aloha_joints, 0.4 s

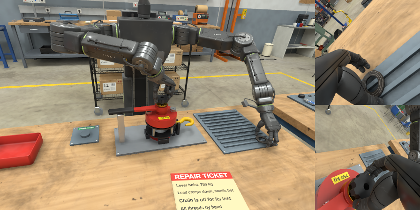R joints 97 27 -99 91 128 -64 -64, 462 0 187, 0 0 -100, -46 89 0, 45, tips 13 9 104, 20 66 105, 5 66 105, -8 36 47, -18 35 43. L joints 89 61 -120 77 75 -25 32, 594 419 24, 0 0 -100, -100 -1 0, 62, tips 13 -2 104, 20 -76 106, 5 -77 105, -8 -34 55, -18 -33 50. Torso joints 705. Base. Camera 1068 -187 508, -84 24 -49, 25 97 4
[1.553, 1.059, -2.100, 1.347, 1.310, -0.438, 0.560, 0.76, 0.013, -0.002, 0.104, 0.020, -0.076, 0.106, 0.005, -0.077, 0.105, -0.008, -0.034, 0.055, -0.018, -0.033, 0.050, 1.686, 0.476, -1.728, 1.581, 2.242, -1.125, -1.115, 0.56, 0.013, 0.009, 0.104, 0.020, 0.066, 0.105, 0.005, 0.066, 0.105, -0.008, 0.036, 0.047, -0.018, 0.035, 0.043, 0.705, 0.000, 0.000, 0.000]

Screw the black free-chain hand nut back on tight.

[1.551, 1.057, -2.100, 1.343, 1.313, -0.436, 0.557, 0.76, 0.012, -0.002, 0.105, 0.020, -0.077, 0.105, 0.005, -0.077, 0.105, -0.008, -0.034, 0.056, -0.018, -0.033, 0.050, 2.031, 0.526, -2.120, 1.951, 1.767, -0.522, 0.120, 0.37, 0.015, 0.031, 0.101, 0.019, 0.055, 0.103, 0.005, 0.054, 0.102, -0.009, 0.036, 0.047, -0.018, 0.035, 0.043, 0.705, 0.000, 0.000, 0.000]
